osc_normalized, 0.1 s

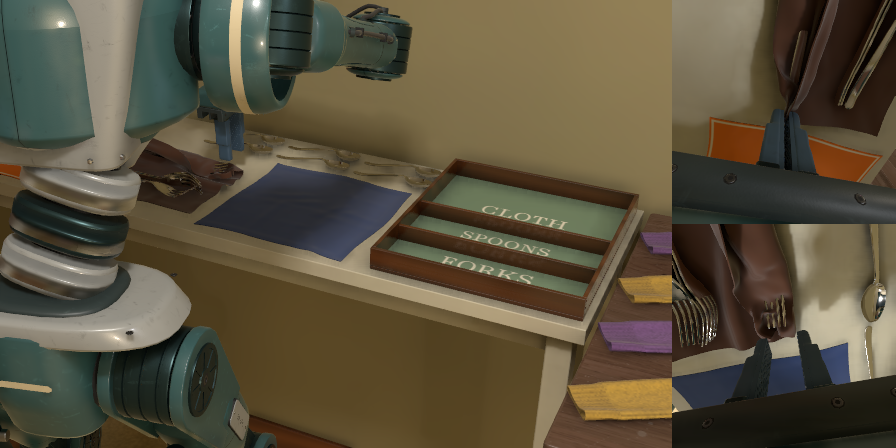R 486 -50 53, 5 -2 -100, 96 -26 6, 28. L 531 162 56, 0 0 -100, -97 26 0, 3. Base. Camera -992 -493 719, 87 16 -46, 18 -98 1

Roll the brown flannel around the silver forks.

[-0.005, 0.012, 0.049, -0.010, -0.029, -0.001, 0.44, 0.000, 0.000, 0.000, 0.000, 0.000, 0.000, 0.91, 0.000, 0.000, 0.000]
